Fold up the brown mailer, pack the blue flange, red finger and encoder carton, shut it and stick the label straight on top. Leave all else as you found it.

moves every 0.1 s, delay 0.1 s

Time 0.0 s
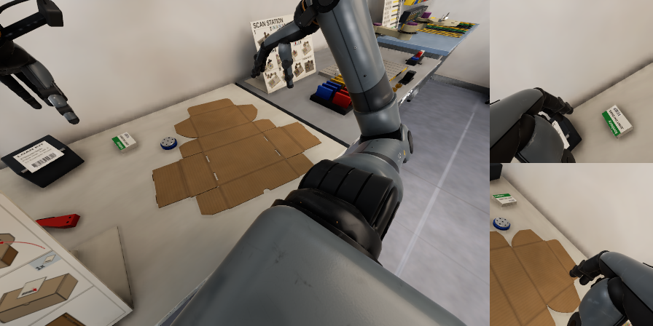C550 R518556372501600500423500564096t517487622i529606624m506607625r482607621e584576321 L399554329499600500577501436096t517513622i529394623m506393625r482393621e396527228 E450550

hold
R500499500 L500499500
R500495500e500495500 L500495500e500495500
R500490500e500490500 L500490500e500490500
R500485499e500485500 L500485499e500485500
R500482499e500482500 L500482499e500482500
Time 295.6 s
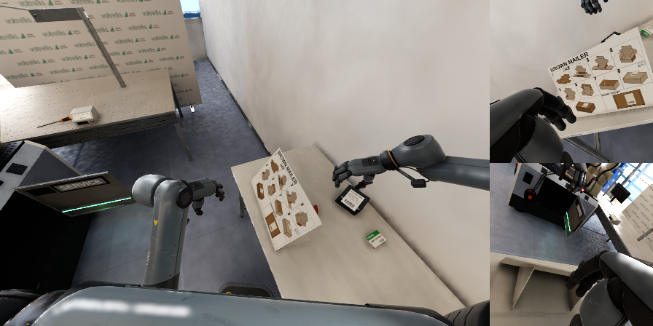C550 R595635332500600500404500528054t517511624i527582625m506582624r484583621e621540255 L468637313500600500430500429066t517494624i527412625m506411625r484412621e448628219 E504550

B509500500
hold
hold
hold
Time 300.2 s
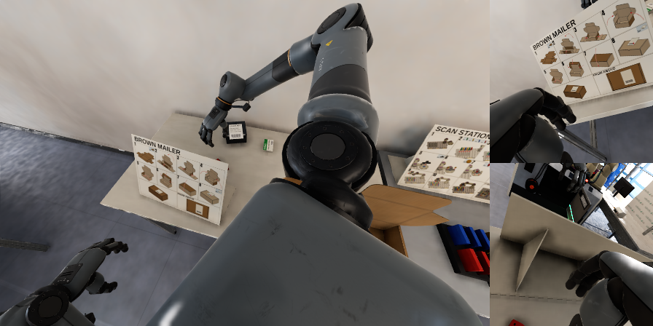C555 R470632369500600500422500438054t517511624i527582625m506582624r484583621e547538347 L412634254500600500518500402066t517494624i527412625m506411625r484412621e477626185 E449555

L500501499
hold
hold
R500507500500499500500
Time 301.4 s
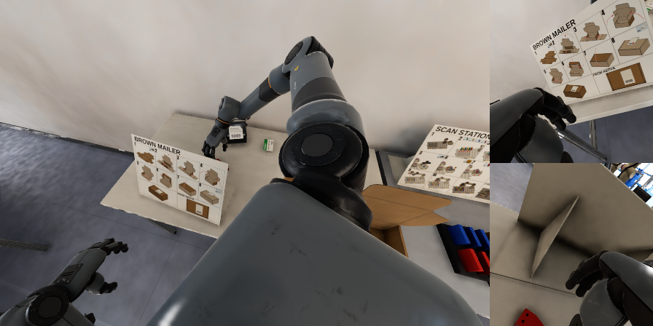C555 R468659369500600499431499428054t517511624i527582625m506582624r484583621e535552351 L412634254500600500518500402066t517494624i527412625m506411625r484412621e477626185 E449555

R498517499501497500500
R499508499
hold
hold
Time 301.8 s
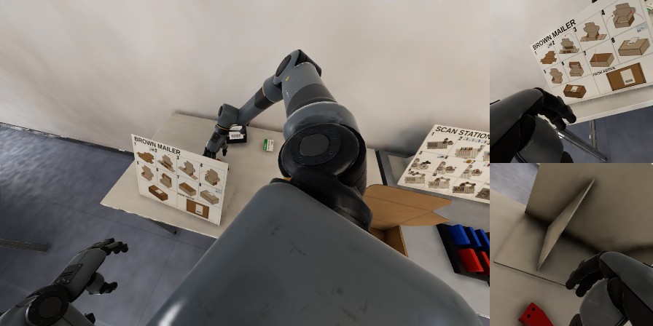C555 R467666368500600500434500425054t517511624i527582625m506582624r484583621e531559352 L412634254500600500518500402066t517494624i527412625m506411625r484412621e477626185 E449555

hold
R500505500500502500500
R500512500500503500500
R500520500500505500500e496512499
R501526500500507501500e496514498
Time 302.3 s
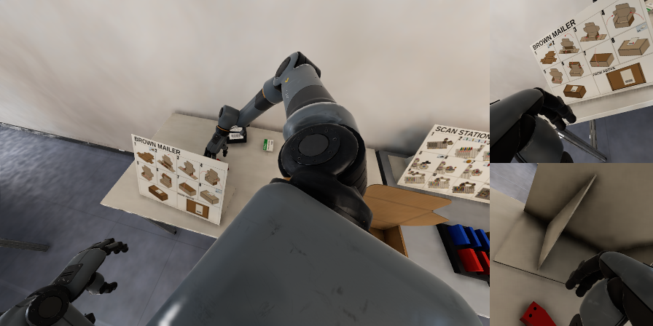C555 R467668369500600500432500427054t517511624i527582625m506582624r484583621e531560352 L412634254500600500518500402066t517494624i527412625m506411625r484412621e477626185 E449555

R501525500500506501500e496516498
R500522500501503500500e497516497
R499518500501501500500e496515497
R500515500e494513498
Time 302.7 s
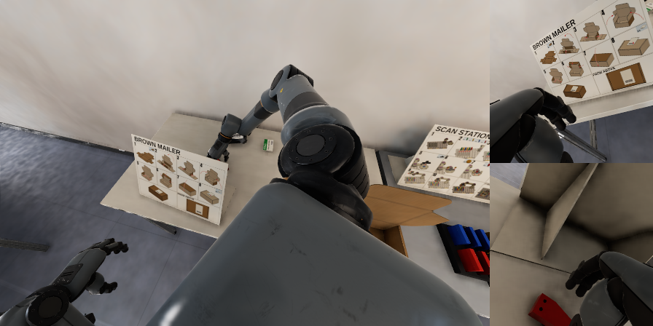C555 R467678369500600500426500432054t517511624i527582625m506582624r484583621e528567351 L412634254500600500518500402066t517494624i527412625m506411625r484412621e477626185 E449555

R500511500
R500508500
hold
Ri500501500
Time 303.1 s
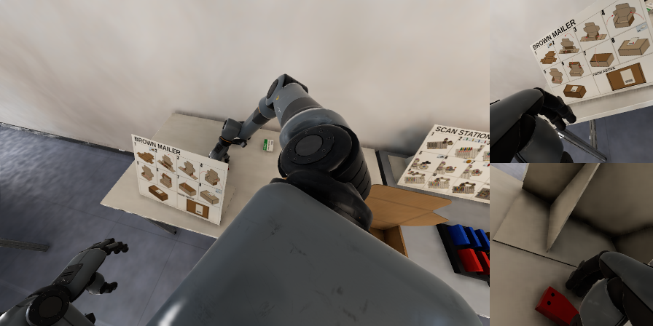C555 R467684369500600500426500433054t517511624i527582625m506582624r484583621e527572350 L412635254500600500518500402066t517494624i527412625m506411625r484412621e477626185 E449555

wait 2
Rt500503500i500498500m500497500r500497500
Rt500505500i500495500m500495500r500495500
Rm500495500
Rt500505500i500495500m500495500r500495500
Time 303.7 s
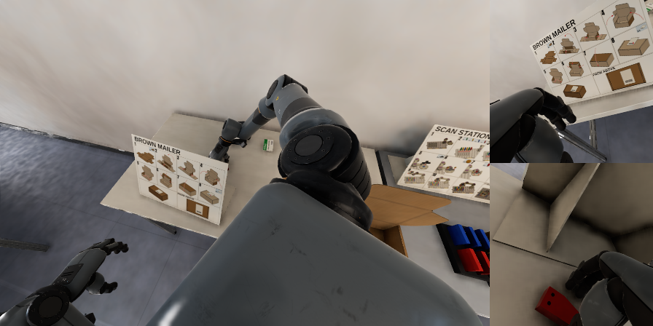C555 R467684369500600500426500433049t517514624i527580625m506579625r485579621e527572350 L412635254500600500518500402066t517494624i527412625m506411625r484412621e477626185 E449555

Rt500504500i500495500m500495500r500495500
Rt500504500i499495500m500495500r500495500
Rt500504500i499494500m500495500r500495500
Rt500504500i499494500m500495500r500495500
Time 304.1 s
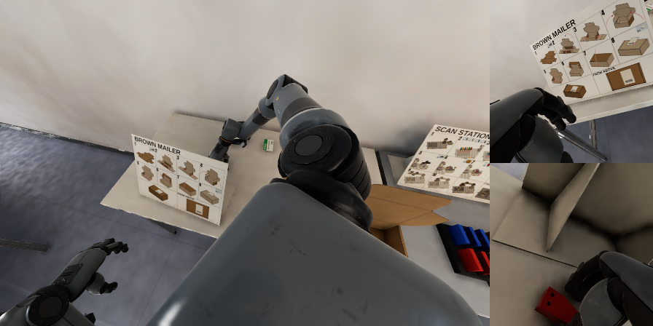C555 R467684369500600500426500433040t517517624i526576625m506572624r485573621e527572350 L412635254500600500518500402066t517494624i527412625m506411625r484412621e477626185 E449555

Rt500505500i499494500m500495500r500495500
Rt500505500i499494500m500495500r500495500
Rt500505500i499493500m500495500r500495500
Rt500506499i499493499m500495500r500495500
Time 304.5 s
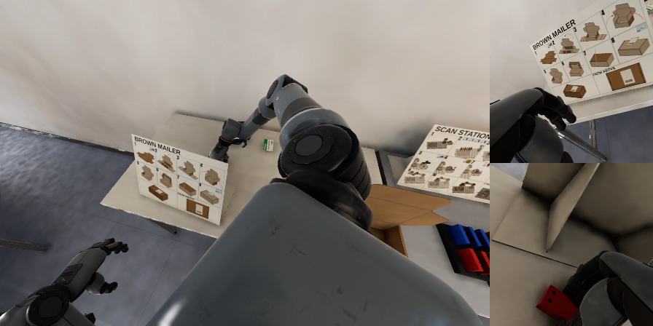C555 R467684369500600500426500433030t517522624i526570625m506566625r486567621e527572350 L412635254500600500518500402066t517494624i527412625m506411625r484412621e477626185 E449555

Rt500506499i499492499m500495500r500495500
Rt500505500i499493500m500495500r500495500
Rt500499500i500499500m500495500r500495500
Rt500502500i500498499m500499500r500495500
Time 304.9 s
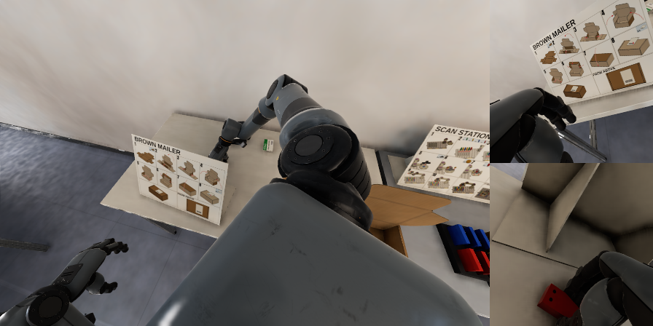C555 R467684369500600500426500433021t516525624i525564626m506561625r486561621e527572350 L412635254500600500518500402066t517494624i527412625m506411625r484412621e477626185 E449555

Rt501509498i500495498m500499499
Rt502515496i499492497m500498498
Rt502518495i499490497m500496498r500499500
Rt502516496
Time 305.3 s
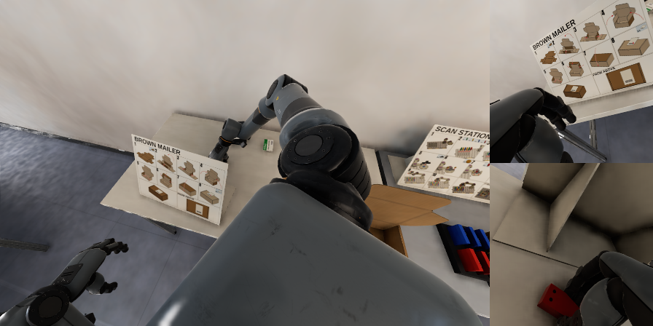C555 R467684369500600500426500433020t517526623i525564625m506560624r487557621e527572350 L412634254500600500518500402066t517494624i527412625m506411625r484412621e477626185 E449555

Rm500495498r500497499
hold
hold
R501495500
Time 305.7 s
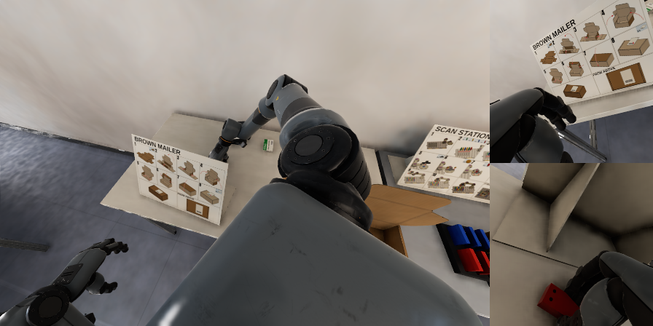C555 R467684369500600500426500433019t517526623i525564625m506560624r487556621e527572350 L412635254500600500518500402066t517494624i527412625m506411625r484412621e477626185 E449555

R501486500
R500473501
R500463500
R502459499
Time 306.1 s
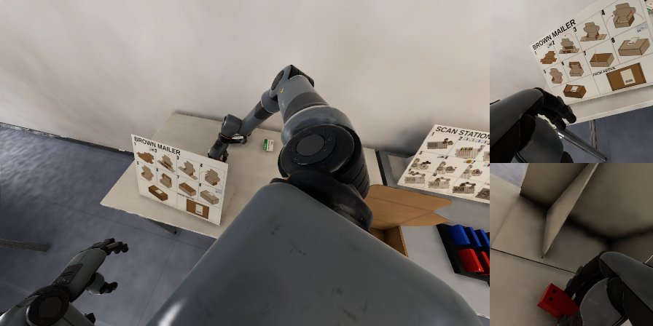C555 R468673369500600501426500433019t517526623i525564625m506560624r487556621e531563351 L412635254500600500518500402066t517494624i527412625m506411625r484412621e477626184 E449555

R505460497500501500500
R510464493499502500500
R517468489499503500500
R525472485499503500500
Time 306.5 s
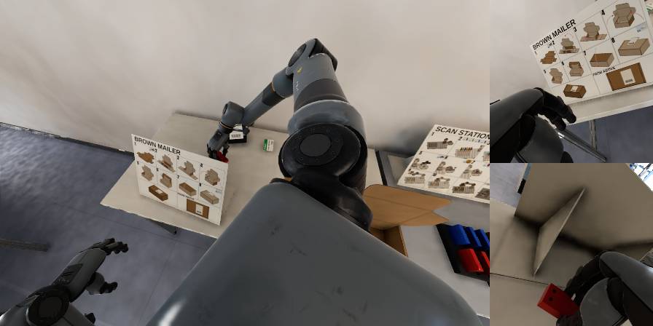C555 R471659367499600500425500434019t517526623i525564625m506560624r487556621e538553351 L412635254500600500518500402066t517494624i527412625m506411625r484412621e477626185 E449555

R530475481499504500500
R533477479500505499500
R534477479500505499500
R534478479499504500500
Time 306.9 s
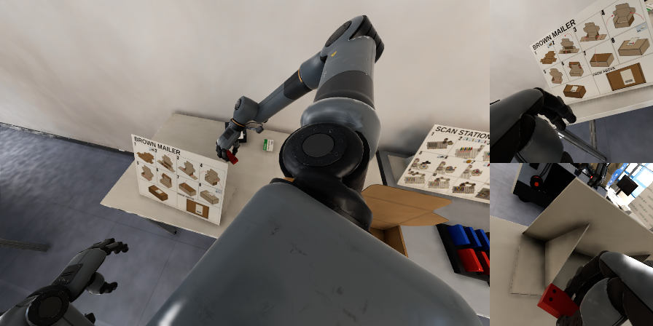C555 R484648358500600501420501440019t517526623i525564625m506560624r487556621e553542345 L412634254500600500518500402066t517494624i527412625m506411625r484412621e477626185 E449555

R534478478499504500500
R533478479499505500500
R532479480499504500500
R525485484499503499500
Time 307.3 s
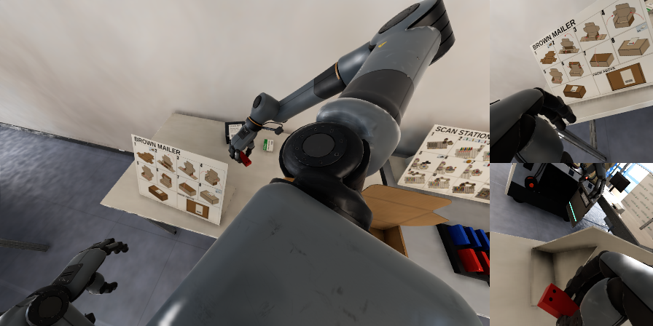C555 R498638349499600501416500445019t517526623i525564625m506560624r487556621e570534333 L412635254500600500518500402066t517494624i527412625m506411625r484412621e477626185 E449555

R516490490499502499500
R507495496
hold
R500500500500500500500
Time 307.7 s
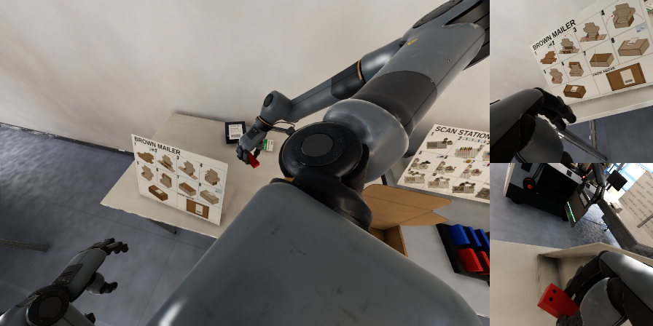C555 R504635345500600500415500447019t517526623i525564625m506560624r487556621e577531325 L412634254500600500518500402066t517494624i527412625m506411625r484412621e477626185 E449555

R500500500
hold
hold
R500496500e502499499 L500496500e500497500
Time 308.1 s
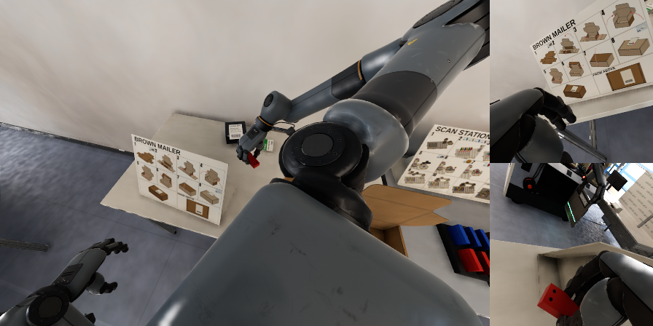C555 R504635345500600500415500447019t517526623i525564625m506560624r487556621e577531325 L412634254500600500518500402066t517494624i527412625m506411625r484412621e477626185 E449555

R500490500e502493499 L500490500e500490500
R500484500e500485500 L500484500e500483500
R500478500e500480500 L500478500e499480501
R500473499e502478497 L500474499e497480502
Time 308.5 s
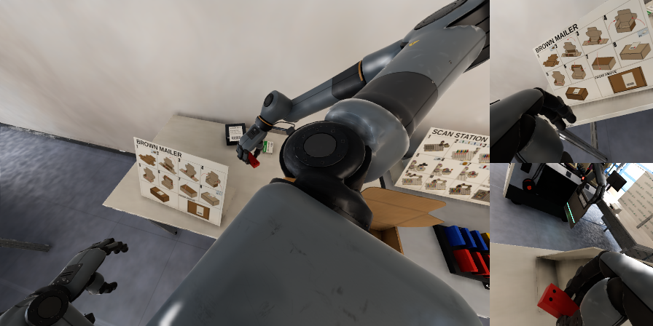C555 R504634345500600500415500447019t517526623i525564625m506560624r487556621e578532324 L412634254500600500518500402066t517494624i527412625m506411625r484412621e477627185 E449555

R500475499e501479498 L500476499e498480501
R500479500e500480500 L500479500e500480500
R500481501e499480501 L500480500e500480500
R500480500e500480500 L500480500e500480500
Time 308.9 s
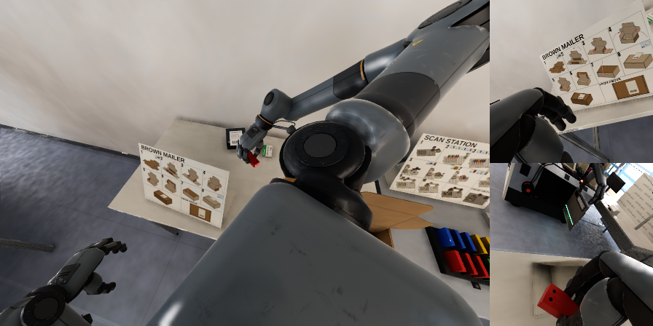C555 R504633345500600500415500447019t517526623i525564625m506560624r487556621e578532323 L412633254500600500518500402066t517494624i527412625m506411625r484412621e476627185 E449555

R500480500e500480500 L500480500e500480500
R500480500e500480500 L500481500e500480500
R500480500e500481500 L500481500e500480500
R500480499e500480500 L500481500e500480500
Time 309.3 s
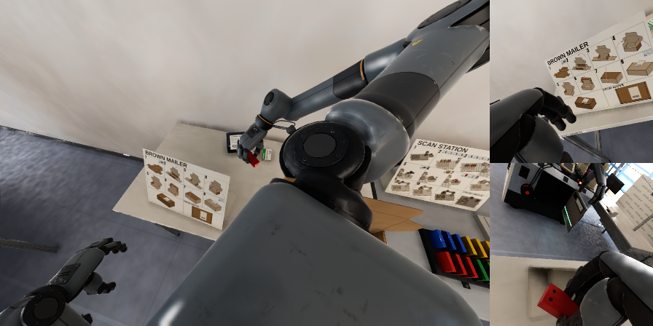C555 R504633345500600500415500447019t517526623i525564625m506560624r487556621e578532323 L412633254500600500518500402066t517494624i527412625m506411625r484412621e476627185 E449555

R500480500e500480500 L500480500e500480500
R500479500e500480500 L500479500e500480500
R500482500e499480501 L500482500e501479499
R500488499e497483504 L500488499e504480498
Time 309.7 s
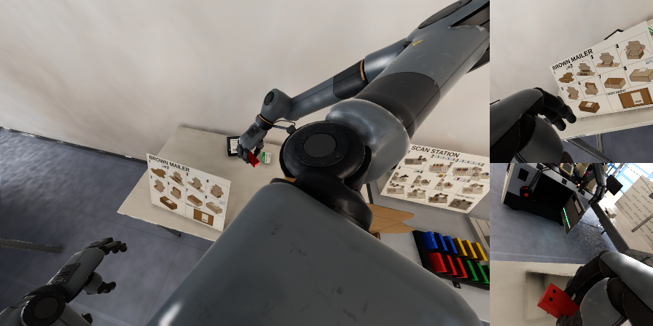C555 R504633345500600500415500447019t517526623i525564625m506560624r487556621e578532323 L412633254500600500518500402066t517494624i527412625m506411625r484412621e476627185 E449555

R500494500e498491503 L500495499e503488498
hold
hold
hold
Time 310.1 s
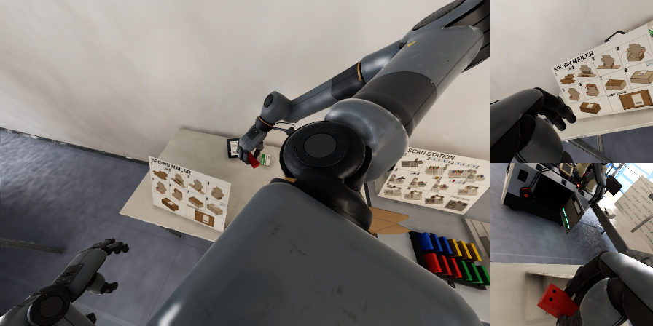C555 R504635345500600500415500447019t517526623i525564625m506560624r487556621e578531325 L412635254500600500518500402066t517494624i527412625m506411625r484412621e477626184 E449555

R499499499
hold
B500500496
B500500489
B500500479
